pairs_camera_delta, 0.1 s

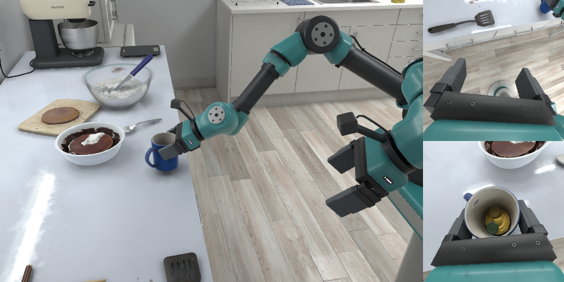R -136 14 1145, -87 42 24, -2 -52 85, 78. L 216 71 640, -61 51 61, 26 -60 76, 94. Camera 691, 1 -85 -52

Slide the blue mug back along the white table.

R: position x=-18 y=+17 z=-31 rotation rx=+0.0 ry=-1.6 rz=-0.8 grip=-10
